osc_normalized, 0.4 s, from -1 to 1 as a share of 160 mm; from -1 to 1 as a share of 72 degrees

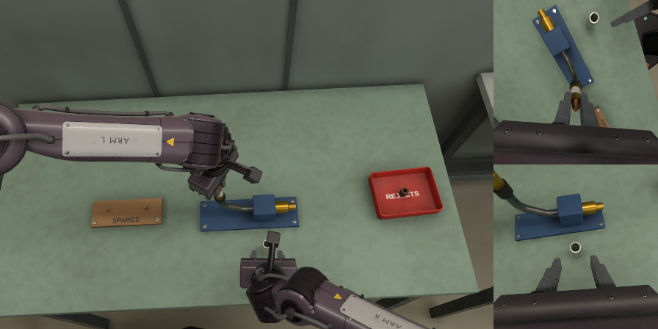R 395 -170 106, 54 10 -84, 18 -98 0, 46. L 502 -40 197, 0 0 -100, -94 33 0, 13. Base. Camera 171 -189 1052, 42 10 -90, 20 -98 -2

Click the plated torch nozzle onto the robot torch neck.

[-0.002, 0.000, 0.001, 0.000, 0.000, 0.000, 0.16, -0.003, 0.000, 0.000, 0.000, 0.000, 0.000, 0.47, 0.000, 0.000, 0.000]
